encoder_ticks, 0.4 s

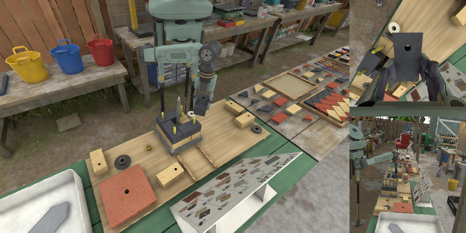R joints 46 107 -73 91 -72 106 -104, 732 23 219, 1 0 -100, 43 90 0, 54. Torso joints 618. Base. Camera 1303 -182 715, -70 9 -70, 12 99 1
2570,3270,1221,3087,1231,3252,864,54,618,0,0,2048

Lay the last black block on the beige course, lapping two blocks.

2662,3278,1233,3118,1254,3257,337,44,617,0,0,2048
